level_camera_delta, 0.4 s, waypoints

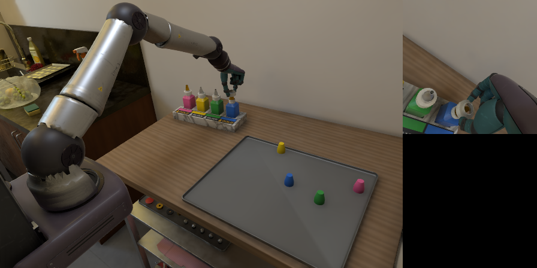R 70 479 1069, 1 100 -3, 67 2 75, 17, tips 15 24 124, 15 67 125, 7 45 63, -10 43 56, -22 42 50. Base. Camera 627, -6 53 85, 99 11 0

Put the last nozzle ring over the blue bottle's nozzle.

R500521500500500500485t501515497i502485496m500500500r500499500l501500500 B500500500
